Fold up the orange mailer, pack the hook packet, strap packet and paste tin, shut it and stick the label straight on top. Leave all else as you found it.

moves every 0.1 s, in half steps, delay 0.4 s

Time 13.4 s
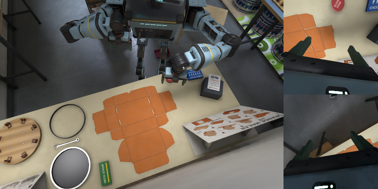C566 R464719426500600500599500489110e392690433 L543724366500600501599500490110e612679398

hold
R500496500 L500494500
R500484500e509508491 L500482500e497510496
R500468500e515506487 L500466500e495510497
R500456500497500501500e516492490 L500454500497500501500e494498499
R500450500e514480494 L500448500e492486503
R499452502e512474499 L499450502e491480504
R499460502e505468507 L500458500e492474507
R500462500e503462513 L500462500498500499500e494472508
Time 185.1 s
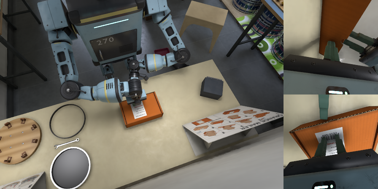C566 R488746344501600498596499530026e410691338 L483753353497533405510406467000e559716414

R496506507 L500496500502500501500
R495484506 L498480513512500504500
R491460500501496503540e496474489 L496460525521500506500
R485450490496482503540 L501446521538500510500e521486508
R475462483494464504540 L508440511548500515500e520490514
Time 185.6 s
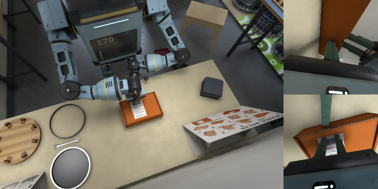C566 R488746346501600499596499530026e410692338 L483753353497533406510406467000e559716414

R468470479493454505540 L521438504553498515540e519486507
R462466474487446507540 L544436497550492512540
R457464470486440506535 L567440491546488507540
R454464468487438507500 L583450486537484503540
R454464470487438507500 L595458480531482500540
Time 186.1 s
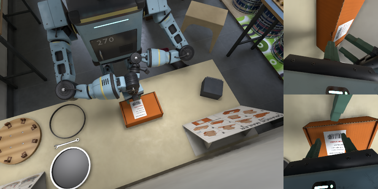C566 R482736344499600495586504550075e406684335 L485739357493563423520425437007e564712415

R455462469486438506500 L598462479530482497540
R455464469486438506500 L598462479529482496540
R455464469487438509500e445458495 L597460481529480496530
R459464470487438507500e443458498 L593462484529482496500
R459464470487440507500 L584464484526484497500
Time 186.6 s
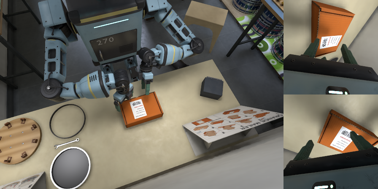C566 R471726335501598481545517588110e394674331 L507725353500585447532450419079e575697413

R465470476488450505500 L564472488519486498500
R481484488494472504500 L532486494
L510496498503498499500
R502500501500500500500
hold
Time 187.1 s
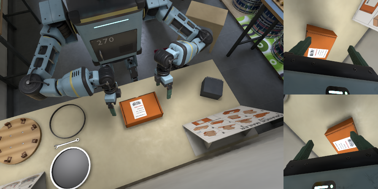C566 R460716327508595471492530595110e378665331 L530715349508595469544469416109e581686414

hold
hold
L497504501
hold
hold
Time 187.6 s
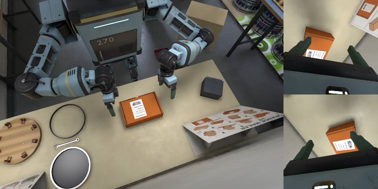C566 R459716327509595470488531594110e377664331 L531714348509595470545470416109e581685414

hold
hold
hold
hold
hold
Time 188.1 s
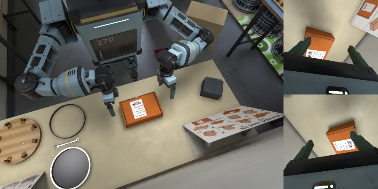C566 R459716327509595470489531595110e377664331 L531715349509595470545470416109e581685414

hold
hold
hold
hold
hold
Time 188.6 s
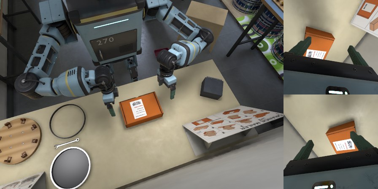C566 R459716327509595470489531595110e377664331 L531715349509595470545470416109e581685414

done
